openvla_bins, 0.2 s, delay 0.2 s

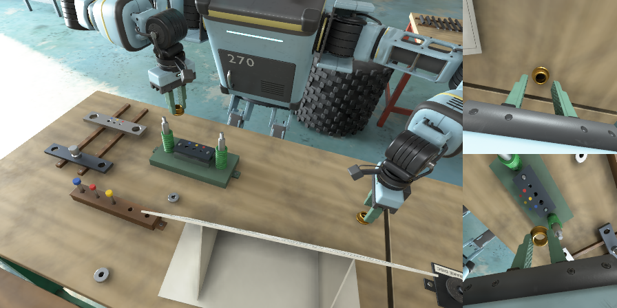R -150 -132 738, -3 70 71, -68 51 -53, 25. L 355 144 682, -3 71 70, 35 -65 67, 42. Base. Camera 617, 4 -70 -71

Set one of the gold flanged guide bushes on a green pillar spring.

123 131 128 128 128 128 39 128 128 128 128 128 128 97 128 128 128
